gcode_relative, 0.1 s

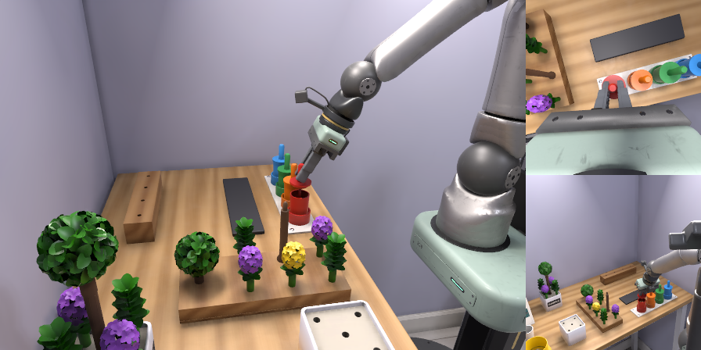R 430 -71 121, 45 -8 -89, -18 -98 0, 14. Base. Camera 648 626 462, -17 -89 -43, -98 18 1

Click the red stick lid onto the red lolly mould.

G91 G1 X-0.2 Y-0.1 Z-7.3 A0.0 B0.0 C0.0 S0.0
